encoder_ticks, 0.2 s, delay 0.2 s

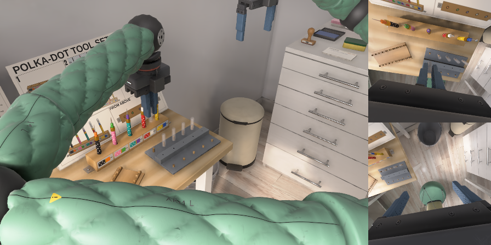R joints 93 34 -63 113 -75 116 -97, 636 -80 308, 0 0 -100, 0 -100 0, 110. L joints 106 55 -96 115 100 -92 65, 693 247 152, 0 -1 -100, 8 -100 1, 11. Torso joints 444. Camera 108 635 620, 61 -53 -59, -65 -76 1
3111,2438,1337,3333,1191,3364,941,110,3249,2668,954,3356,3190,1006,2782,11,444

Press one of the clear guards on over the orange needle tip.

3111,2437,1337,3332,1192,3364,941,110,3272,2703,972,3294,3210,954,2714,0,442
